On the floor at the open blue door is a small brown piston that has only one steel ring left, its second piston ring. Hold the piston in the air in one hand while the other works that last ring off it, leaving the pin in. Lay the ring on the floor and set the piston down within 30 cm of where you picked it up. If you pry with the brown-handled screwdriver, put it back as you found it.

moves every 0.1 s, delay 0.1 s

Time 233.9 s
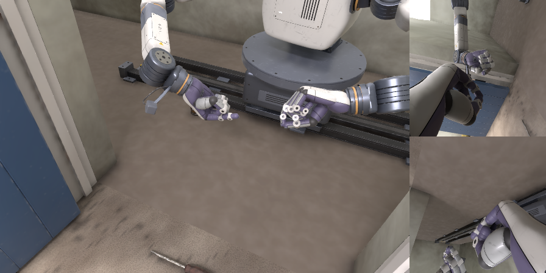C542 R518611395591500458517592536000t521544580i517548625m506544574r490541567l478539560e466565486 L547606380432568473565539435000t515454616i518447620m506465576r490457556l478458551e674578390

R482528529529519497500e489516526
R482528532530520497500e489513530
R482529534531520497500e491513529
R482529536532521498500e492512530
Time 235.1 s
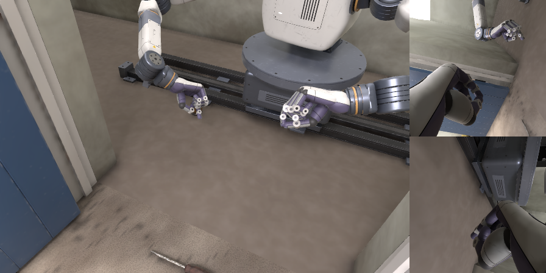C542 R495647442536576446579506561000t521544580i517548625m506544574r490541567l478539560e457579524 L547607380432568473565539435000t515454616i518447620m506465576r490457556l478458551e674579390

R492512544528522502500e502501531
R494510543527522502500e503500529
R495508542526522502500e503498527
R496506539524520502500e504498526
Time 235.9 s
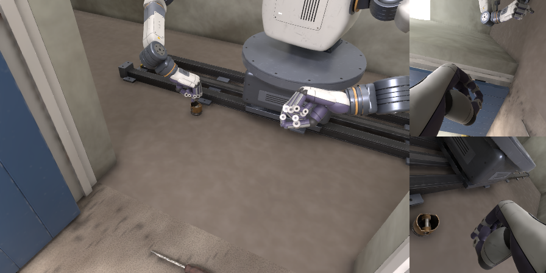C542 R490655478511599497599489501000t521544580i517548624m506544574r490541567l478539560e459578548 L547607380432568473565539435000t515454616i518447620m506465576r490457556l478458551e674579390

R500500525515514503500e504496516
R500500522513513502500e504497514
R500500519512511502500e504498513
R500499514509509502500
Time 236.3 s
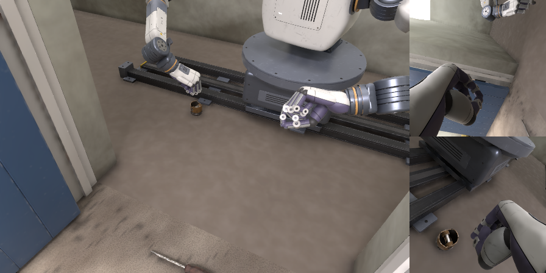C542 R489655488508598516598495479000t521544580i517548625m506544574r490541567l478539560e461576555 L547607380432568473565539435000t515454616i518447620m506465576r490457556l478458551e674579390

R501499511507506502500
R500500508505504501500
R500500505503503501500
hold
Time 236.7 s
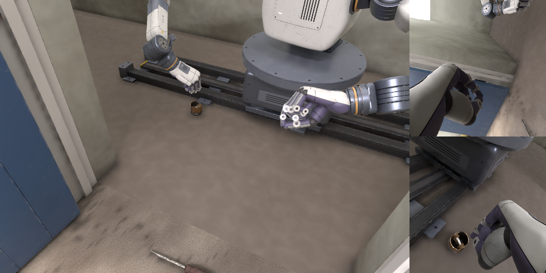C542 R489654493508597524596500471000t521544580i517548625m506544574r490541567l478539560e461575558 L547607380432568473565539435000t515454616i518447620m506465576r490457556l478458551e674579390

hold
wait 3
R499499500
hold
hold
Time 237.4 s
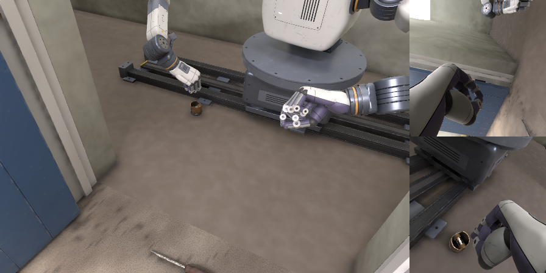C542 R489654493507597524595500470000t521544580i517548624m506544574r490541567l478539560e462575559 L547607380432568473565539435000t515454616i518447620m506465576r490457556l478458551e674579390

hold
Rt500500502i500502501
Rt499499515i498515503
Rt496483537i497535504
Rt494455540i498546500l501500500
Rt496450526i500544496
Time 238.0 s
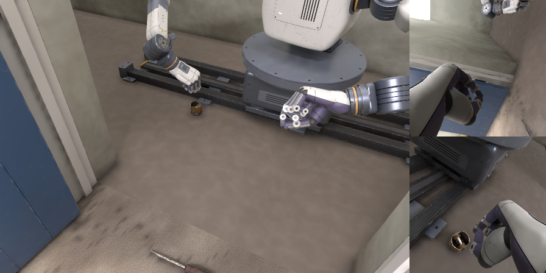C542 R489654493507597524595500470005t519537609i515571629m506544574r490541567l478539560e462575559 L547607380432568473565539435000t515454616i518447620m506465576r490457556l478458551e674579390

Rt498461506
Rt499482498
hold
hold
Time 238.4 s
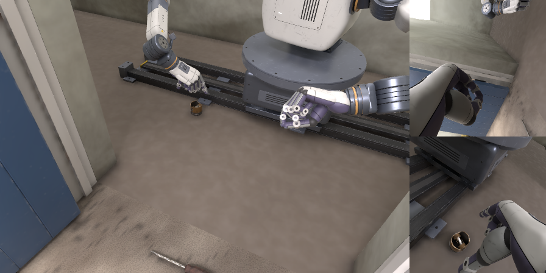C542 R489654493507597524595500470070t515489623i515604624m506544574r490541567l478539560e462575559 L547607380432568473565539435000t515454616i518447620m506465576r490457556l478458551e674579390

R502505501500501500500t500511501i500489501
R503511503500502499500t500515501i500488501
R505518505500503499500t500513500i500487500
R506522505500504500500t500511501i500489501m500500499r500500499l500500499
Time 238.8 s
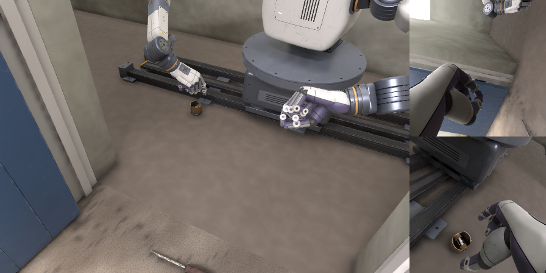C542 R490656494508597524595500469056t515498625i515595625m506544574r490541567l478539560e462575559 L547607380432568473565539435000t515454616i518447620m506465576r490457556l478458551e674579390

R507524505500504500500t500502500i500497500m499500500l501500500
R506526506500504500500m499500500
R504525504500503500500m500500501
R502522502m501500500
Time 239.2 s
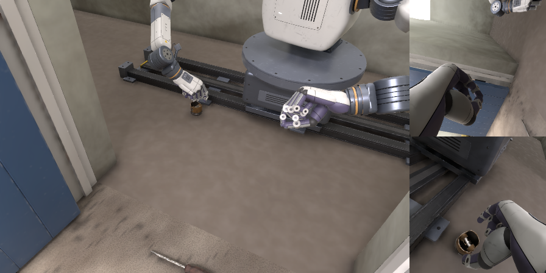C542 R492667496510597524593500463046t515505624i515588625m505544574r490541566l479539560e463578559 L547607380432568473565539435000t515454616i518447620m506465576r490457556l478458551e674579390

R501519501
R500515501
R500511500
R500507500
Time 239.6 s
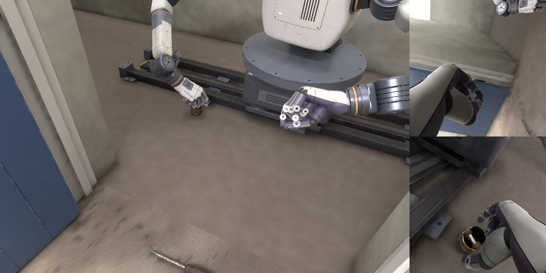C542 R493674497510597524593500462046t515505624i515589625m506544574r490541566l479539560e463582557 L547607380432568473565539435000t515454616i518447620m506465576r490457556l478458551e674579390

hold
hold
hold
Rt500505500i500494500
R500500500500501500500
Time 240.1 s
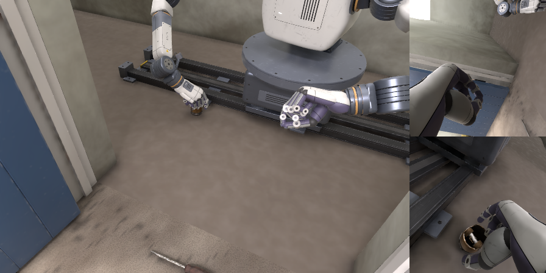C542 R493676497510597524593500462046t515505624i515588625m506544574r490541566l479539560e463583556 L547607380432568473565539435000t515454616i518447620m506465576r490457556l478458551e674579390

Rt500505500i500494500
Rt500504500i500495500
Rt500504500i500495500
Rt500504500i500495500
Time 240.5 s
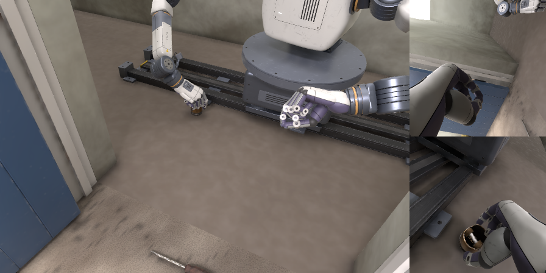C542 R493676497510597524592500462036t515511624i515580625m506544574r490541566l479539560e463583557 L547607380432568473565539435000t515454616i518447620m506465576r490457556l478458551e674579390

Rt500504500i500495500
Rt500504500i500495500
Rt500504500i499500500
Rt500504500i500496500
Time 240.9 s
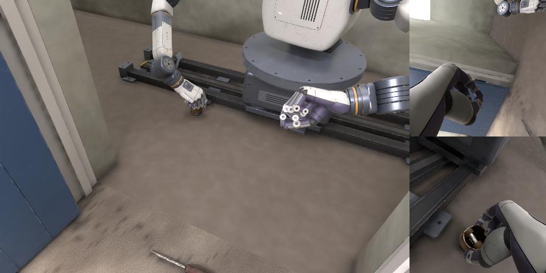C542 R493676497510597524592500462030t515514624i515576625m506544574r490541566l479539560e463583557 L547607380432568473565539435000t515454616i518447620m506465576r490457556l478458551e674579390

Rt501513498i501487498m500500497r500500498l500500498
Rt501521496i502478495r500500497l500500497
Rt502522495i503478494m500500497
Rt501524495i503476494m500500497r500500497l501500497
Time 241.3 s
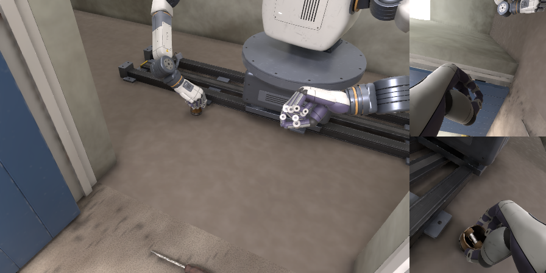C542 R493676497510597524592500462028t515516624i515575625m506544572r490540563l479539557e463583557 L547607380432568473565539435000t515454616i518447620m506465576r490457556l478458551e674579390

Rm500500497r500500497
Rm500500497l501501498
Rm500500497r499500497l500500498
R500498499 L500498500
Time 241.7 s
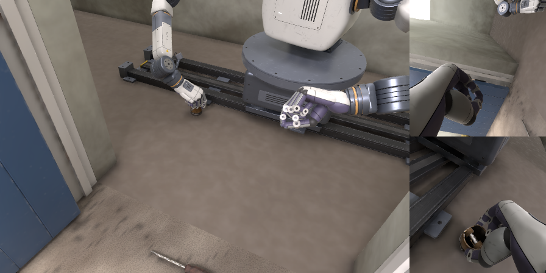C542 R493676497510597524592500462028t515516624i515574625m507544568r491540560l480539555e463583557 L547607380432568473565539435000t515454616i518447620m506465576r490457556l478458551e674579390

R500493499m500500497r500501497l500500498e499492499 L500493500e500492500
R499485500e500484499 L500485500e500484500
R499477500e500477500 L500478500e500478500
R500472500m500501498r499501499l500501499e500475501 L500473500e500476500
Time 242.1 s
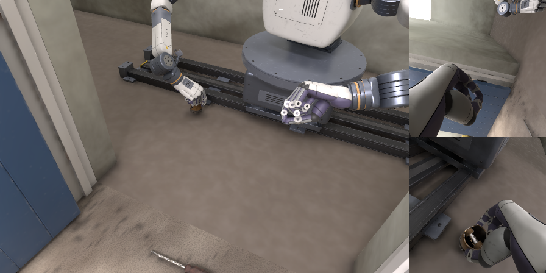C542 R493673497510597524592500462028t515516624i515574625m507544565r490541558l479539552e463580557 L547603380432568473565539435000t515454616i518447620m506465576r490457556l478458551e674575390

R500472500e500474502 L500473500e500475499
R500474500e500476501 L500474500e500476499
R500478500r500501499l500501499e500479500 L500478500e500479500
R500479500e500479500 L500479500e500479500
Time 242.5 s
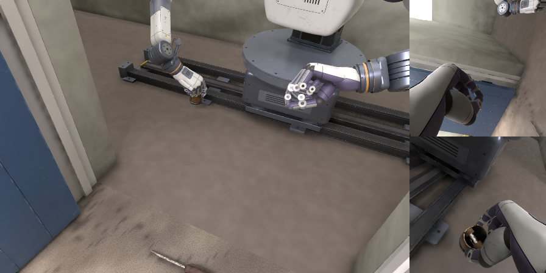C542 R493660497510597524592500462028t515516624i515574625m507545563r490542557l479540552e463569557 L547591380432568473565539435000t515454616i518447620m506465576r490457556l478458551e674565390

R500480500e500479499 L500480500e500479500
R500479500e500478500 L500479500e500479500
R500479500e500479500 L500479500e500479500
R500483500e500481499 L500484501e500481500
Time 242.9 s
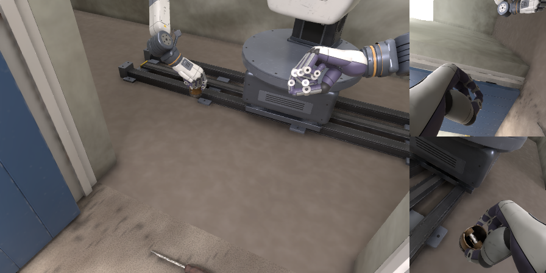C542 R493652497510597524592500462028t515516624i515574625m507545563r490542556l478541551e463561557 L547582380432568473565539435000t515454616i518447620m506465576r490457556l478458551e675557390

R500490500e500487498 L500491500e500486501
hold
hold
L500500500
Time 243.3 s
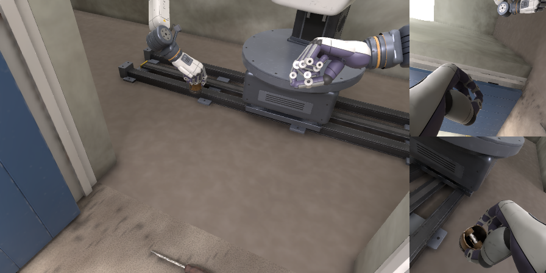C542 R493648497510597524592500462028t515516624i515574625m507545563r490542556l478541551e463555556 L547579380432568473565539435000t515454616i518447620m506465576r490457556l478458551e674551390

hold
R500499500
B500498500
B502490500
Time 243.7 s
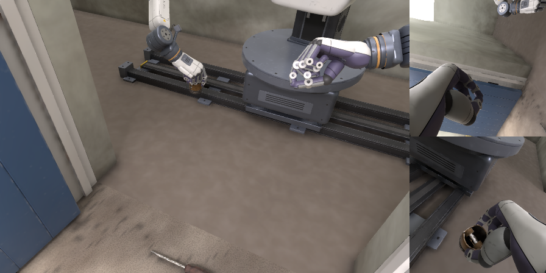C542 R493648497510597524592500462028t515516624i515574625m507545563r490543556l478541551e463555556 L547579380432568473565539435000t515454616i518447620m506465576r490457556l478458551e674551390

B505476500
B508461500
R500500500500500500500 B511450499
B512444499
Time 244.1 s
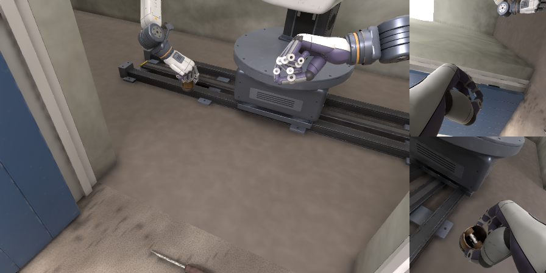C542 R482648502510597524592500462028t515516624i515574625m507545563r490543556l478541551e455555561 L537579385432568473565539435000t515454616i518447620m506465576r490457556l478458551e667551394

R500500500 B511445499
B510452500
B508464500
B504480500
